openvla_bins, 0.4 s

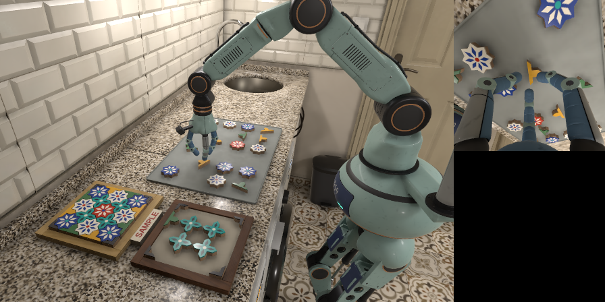R -79 7 1036, -2 86 51, -23 -50 84, 30, tips 0 -23 147, 20 11 146, -20 11 147. Base. Camera 596, 3 -86 -51

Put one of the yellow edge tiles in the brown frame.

146 94 193 128 128 128 53 128 128 128 128 128 128 128 128 128 128 128 128
